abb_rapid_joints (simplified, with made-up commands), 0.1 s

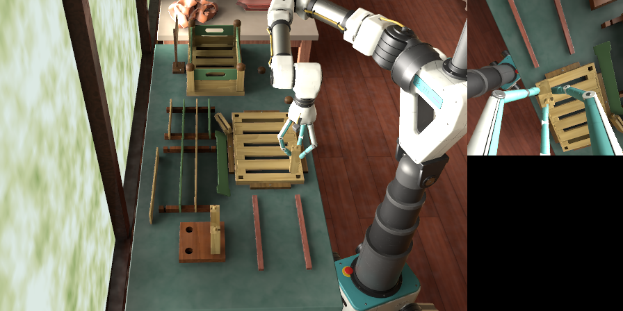R joints 104 66 -112 136 -93 79 -42, 301 -209 149, 0 0 -100, 35 -94 0, 28, tips 0 -20 199, 18 11 199, -18 10 199. Torso joints 409. Base. Camera 949 829 1328, -27 -65 -71, -93 36 2
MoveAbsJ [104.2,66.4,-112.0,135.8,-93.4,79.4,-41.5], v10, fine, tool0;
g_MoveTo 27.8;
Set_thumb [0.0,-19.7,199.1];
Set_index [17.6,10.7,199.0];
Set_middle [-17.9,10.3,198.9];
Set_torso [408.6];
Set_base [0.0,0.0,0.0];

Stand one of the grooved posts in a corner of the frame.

MoveAbsJ [101.7,68.0,-113.7,138.8,-97.3,78.4,-45.0], v300, fine, tool0;
g_MoveTo 13.2;
Set_thumb [0.0,-8.9,195.7];
Set_index [6.6,1.7,195.0];
Set_middle [-5.6,1.7,194.9];
Set_base [0.0,-0.1,0.0];
